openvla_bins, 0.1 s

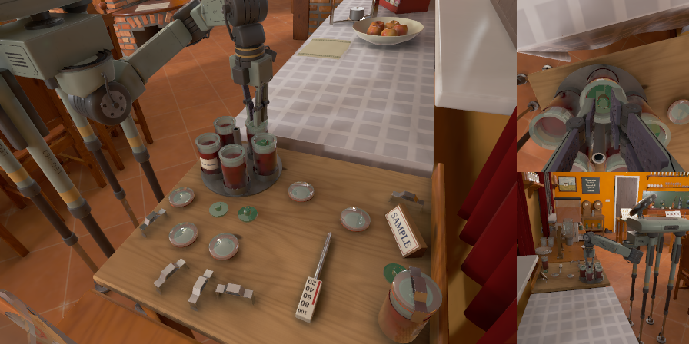R -7 -143 737, 7 75 65, 79 36 -50, 18. Base. Camera 504, -7 -75 -66

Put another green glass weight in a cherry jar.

128 128 128 128 128 128 62 128 128 128
